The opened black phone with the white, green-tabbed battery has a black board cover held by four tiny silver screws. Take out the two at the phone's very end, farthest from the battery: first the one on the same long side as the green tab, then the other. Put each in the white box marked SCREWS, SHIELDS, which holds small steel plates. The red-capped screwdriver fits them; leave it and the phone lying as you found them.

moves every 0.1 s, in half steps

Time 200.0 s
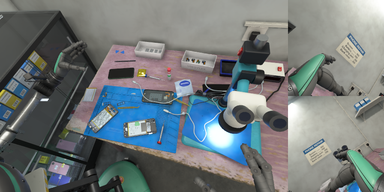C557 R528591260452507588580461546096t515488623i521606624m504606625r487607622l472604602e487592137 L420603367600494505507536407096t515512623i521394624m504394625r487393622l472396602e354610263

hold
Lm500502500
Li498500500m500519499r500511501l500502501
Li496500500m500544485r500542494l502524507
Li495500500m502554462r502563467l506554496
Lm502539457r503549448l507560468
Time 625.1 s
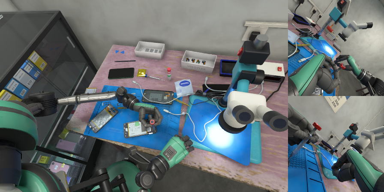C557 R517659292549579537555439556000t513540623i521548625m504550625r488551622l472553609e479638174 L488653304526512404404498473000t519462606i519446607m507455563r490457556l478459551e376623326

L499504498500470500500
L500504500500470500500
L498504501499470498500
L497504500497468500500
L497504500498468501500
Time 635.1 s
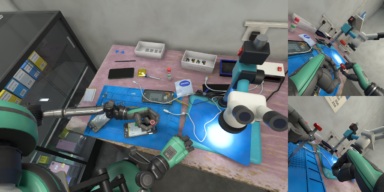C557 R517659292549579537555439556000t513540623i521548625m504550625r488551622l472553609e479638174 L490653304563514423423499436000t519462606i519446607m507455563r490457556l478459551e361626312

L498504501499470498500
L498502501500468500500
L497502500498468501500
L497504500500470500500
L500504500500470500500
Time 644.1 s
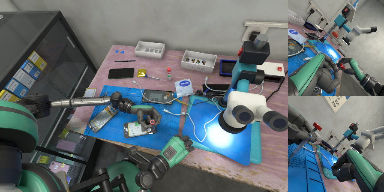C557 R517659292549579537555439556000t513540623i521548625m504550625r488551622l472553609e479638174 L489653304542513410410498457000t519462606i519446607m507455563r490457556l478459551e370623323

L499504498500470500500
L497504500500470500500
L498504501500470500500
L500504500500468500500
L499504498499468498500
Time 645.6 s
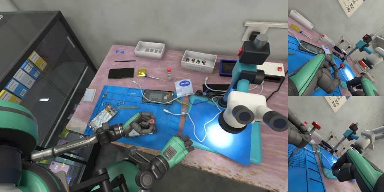C557 R517659292549579537555439556000t513540623i522548625m504550625r488551622l472553609e479638174 L490653306595513470470499405000t520462606i519446607m507455563r490457556l478459551e360634271

L500504500500480500500
L498504501498488501500
hold
L498504501500498500500
hold
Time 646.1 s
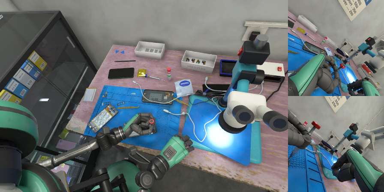C557 R517659292549579537555439556000t513540623i522548625m504550625r488551622l472553609e479638174 L490653306597513477477498403000t519462606i519446607m507455563r490457556l478459551e363634260

hold
L500500500
L501498502
Ri500502500 L501494502
L500490500500502500500
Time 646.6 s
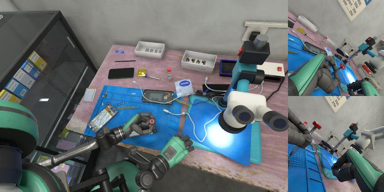C557 R517660292549579537555439556000t513540623i522548625m504550625r488551622l472553609e479638174 L490653306597513477477498403000t519462606i519446607m507455563r490457556l478459551e363634260

L500488500500508500500
L500488500500518500500
L500490500500528500500
L500492503500534500500
L501494502500536500500
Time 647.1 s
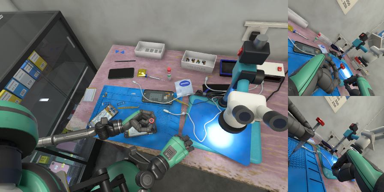C557 R517659292549579537555439556000t513540623i521548625m504550625r488551622l472553609e479638174 L490650306589513456456498410000t519462606i519446607m507455563r490457556l478459551e356632285

L500498500500536500500
L500498500500536500500
L500500500500538500500
L500500500500538500500
L501500502501536502500
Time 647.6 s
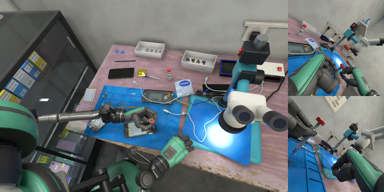C557 R517659292549579537555439556000t513540623i521548625m504550625r488551622l472553609e479638174 L489650305569512428428498431000t519462606i519446607m507455563r490457556l478459551e358625309

L501500502501536502500
L500498500501538502500e531480559
L500498500500538500500
L501500502500536500500
L501500502501536502500e543488541
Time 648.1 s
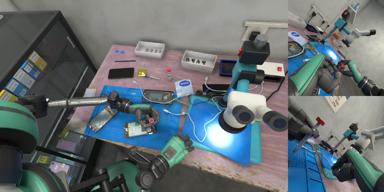C557 R517659292549579537555439556000t513540623i521548625m504550625r488551622l472553609e479638174 L488650304540513409409498459000t519462606i519446607m507455563r490457556l478459551e367622323

L500500500501536502500
L500500500501536502500
Ri500503500 L502500499500536500500
L503498500500536500500
L503498500501538502500
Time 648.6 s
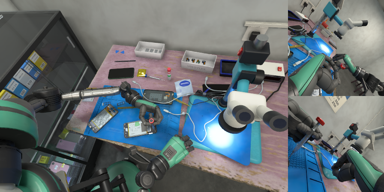C557 R517659292549579537555439556000t513540623i521548625m504550625r488551622l472553609e479638174 L487649304507513401400498493000t519462606i519446607m507455563r490457556l478459551e381621329

L502500499501538502500
L502500499500536500500
L500498500500536500500
L500498500503536500500
L502498499503536500500
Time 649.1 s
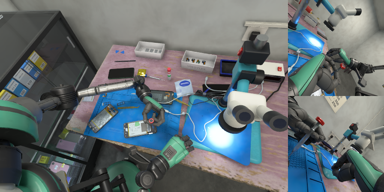C557 R517659292549579537555439556000t513540623i521548625m504550625r488551622l472553609e479638174 L486649304473513405404498527000t519462606i519446607m507455563r490457556l478459551e398622331

L500498497500536500500
L500500497500528500500
L502504499501520502500
L500506500
L500508500500504500500
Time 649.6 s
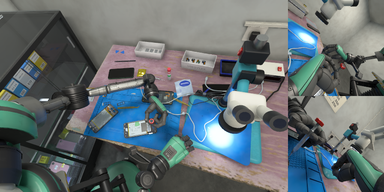C557 R517660292549579537555439556000t513540623i521548625m504550625r488551622l472553609e479638174 L486650304455513412411498545000t519462606i519446607m507455563r490457556l478459551e412621330

L499508498
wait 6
L500500500
hold
L503500500
L503502500
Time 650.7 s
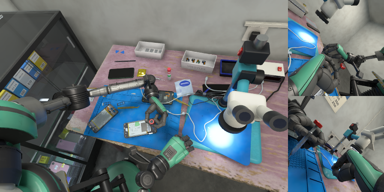C557 R517659292549579537555439556000t513540623i521548625m504550625r488551622l472553609e479638174 L486651304455513412411498546000t519462606i519446607m507455563r490457556l478459551e413622330

hold
L502500499
L502500499
L502500499
hold
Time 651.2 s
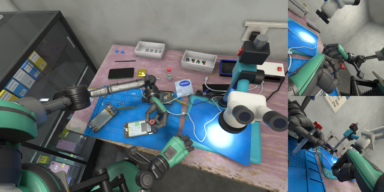C557 R517660292549579537555439556000t513540623i521548625m504550625r488551622l472553609e479638174 L486652304454513412411498546000t519462606i519446607m507455563r490457556l478459551e414622329

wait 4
L500500500
L502502499
hold
L502502499
hold
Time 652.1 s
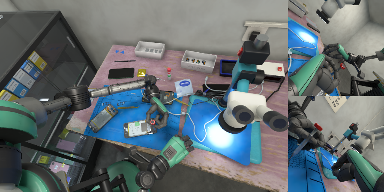C557 R517660292549579537555439556000t513540623i521548625m504550625r488551622l472553609e479638174 L487652303454513412411498546000t519462606i519446607m507455563r490457556l478459551e414622329

L500502500
hold
L498502501
L496504501
L494506499
Lt500485492
hold
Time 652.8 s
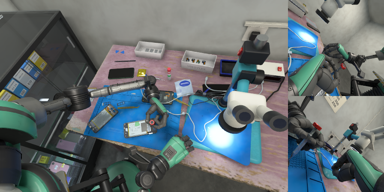C557 R517659292549579537555439556000t513540623i521548625m504550625r488551622l472553609e479638174 L486652303455513412411498546000t519462606i519446607m507455563r490457556l478459551e414622329

hold
L498504501500492500500e483498507
L498504501500484500500
L498504501500476500500
L497504500498472501500
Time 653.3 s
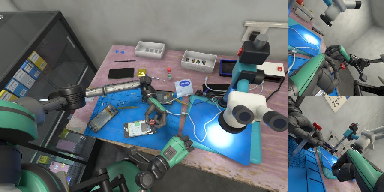C557 R517659292549579537555439556000t513540623i521549625m504550625r488551622l472553609e479638174 L487652303467513407406499534000t518462606i519446607m507455563r490457556l478459551e408622330

L497504500498470501500
L498504501500470500500
L498504501500470500500
Ri500502500 L498506501498470501500
L498504501498468501500
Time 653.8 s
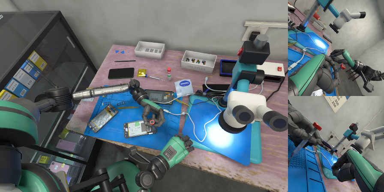C557 R517659292549579537555439556000t513540623i521548625m504550625r488551622l472553609e479638174 L488653303493513401400498507000t518462606i519446607m507455563r490457556l478459551e392623330

L497504500500468500500
L497504500500470500500
L498504501498470501500e451494493
L498506501498470501500
L497504500500470500500
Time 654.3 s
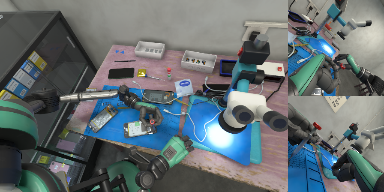C557 R517659292549579537555439556000t513540623i521548625m504550625r488551622l472553609e479638174 L488653304521514403402498479000t518462606i519446607m507455563r490457556l478459551e379622328

Ri501502500 L499504498499468498500
L499506498497468500500
L499504498498470501500
L499504498500470500500
L498504501499470498500e465518454
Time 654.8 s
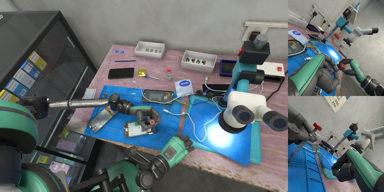C557 R517659292549579537555439556000t513540623i522548625m504550625r488551622l472553609e479638174 L489653304547513413412498453000t518462606i519446607m507455563r490457556l478459551e368623322

L498504501499470498500
L497504500500468500500
L497504500500468500500
L498504501498470501500
L500504500497470500500
